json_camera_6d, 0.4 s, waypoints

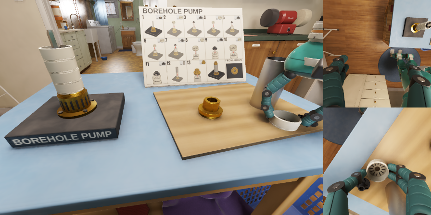R 281 15 306, 0 86 52, -79 -32 52, 47, tips 0 -32 146, 12 31 147, -12 32 147. L -536 -286 -77, 0 86 52, 99 -7 11, 126, tips 0 75 145, 12 -74 147, -12 -74 147. Base. Head -8 31. Camera 207, 0 -86 -52
{"right": {"position": [0.281, 0.015, 0.306], "rotation": [-0.608, 0.409, -0.680, -0.794, -0.316, 0.520], "gripper": 0.047, "thumb": [0.000, -0.032, 0.146], "index": [0.012, 0.031, 0.147], "middle": [-0.012, 0.032, 0.147]}, "left": {"position": [-0.536, -0.286, -0.077], "rotation": [-0.133, -0.511, 0.849, 0.991, -0.072, 0.112], "gripper": 0.126, "thumb": [0.000, 0.075, 0.145], "index": [0.012, -0.074, 0.147], "middle": [-0.012, -0.074, 0.147]}, "base": [0.000, 0.000, 0.000], "head": [-0.133, 0.542]}

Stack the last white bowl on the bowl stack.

{"right": {"position": [0.279, 0.011, 0.304], "rotation": [-0.609, 0.409, -0.680, -0.794, -0.316, 0.520], "gripper": 0.031, "thumb": [0.000, -0.020, 0.143], "index": [0.012, 0.023, 0.145], "middle": [-0.012, 0.022, 0.145]}, "left": {"position": [-0.536, -0.286, -0.077], "rotation": [-0.133, -0.511, 0.849, 0.991, -0.072, 0.112], "gripper": 0.126, "thumb": [0.000, 0.075, 0.145], "index": [0.012, -0.074, 0.147], "middle": [-0.012, -0.074, 0.147]}, "base": [0.000, 0.000, 0.000], "head": [-0.132, 0.542]}
